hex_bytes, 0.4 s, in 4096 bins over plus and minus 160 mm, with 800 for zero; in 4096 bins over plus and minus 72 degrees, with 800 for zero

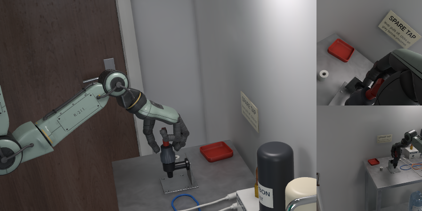R -62 684 1315, 0 100 0, 98 0 20, 39, tips 20 27 148, 31 85 150, 8 85 150, -14 48 80. Camera 821, -5 39 92, 99 12 0

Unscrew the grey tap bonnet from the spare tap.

80B7FE7FF7FB7FEB26AA3800800800800800800800800800800800800
